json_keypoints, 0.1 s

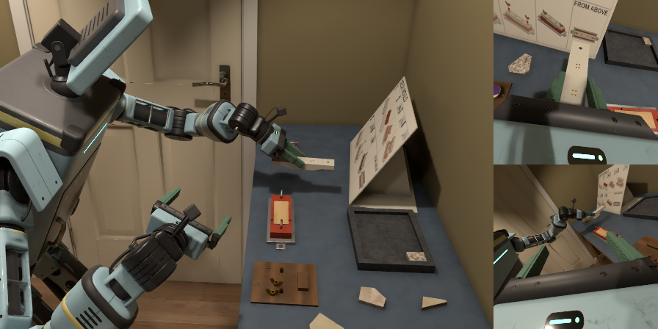R 455 -222 1088, 27 96 -7, 90 -28 -34, 110. L 672 257 956, 81 -6 -58, -8 -100 -1, 39. Base. Camera 613 -1084 1662, -7 88 -48, 100 8 0
{"right": {"points": [422.7, -336.9, 1096.2, 396.4, -203.7, 1110.0, 513.2, -239.5, 1065.7]}, "left": {"points": [574.6, 263.9, 1025.7, 670.1, 227.6, 956.0, 674.6, 286.9, 956.7]}, "base": [0.0, 0.0, 0.000]}

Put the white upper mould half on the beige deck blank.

{"right": {"points": [422.5, -336.9, 1096.4, 396.2, -203.7, 1110.2, 513.1, -239.5, 1065.9]}, "left": {"points": [574.0, 264.3, 1026.6, 668.9, 228.5, 957.1, 674.4, 281.8, 957.7]}, "base": [0.1, 0.1, 0.000]}
